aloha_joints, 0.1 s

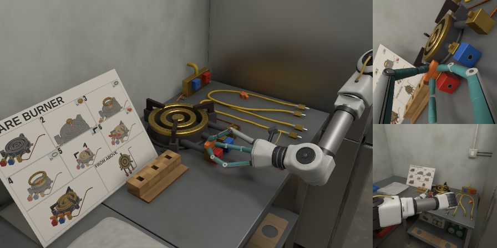R joints 83 48 -123 111 -18 -78 -57, 716 -220 874, 96 -17 -23, -23 5 -97, 20, tips 0 -21 199, 15 0 198, -14 0 198. Torso joints 288. Base. Camera 429 585 1489, 36 -77 -53, -91 -42 0
[1.451, 0.832, -2.145, 1.944, -0.318, -1.364, -0.990, 0.12, 0.000, -0.021, 0.199, 0.015, 0.000, 0.198, -0.014, 0.000, 0.198, 0.288, 0.000, 0.000, 0.000]

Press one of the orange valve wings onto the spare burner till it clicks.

[1.476, 0.848, -2.133, 1.978, -0.277, -1.354, -1.026, 0.14, 0.000, 0.012, 0.187, -0.020, -0.011, 0.182, 0.019, -0.011, 0.182, 0.288, 0.000, 0.000, 0.000]
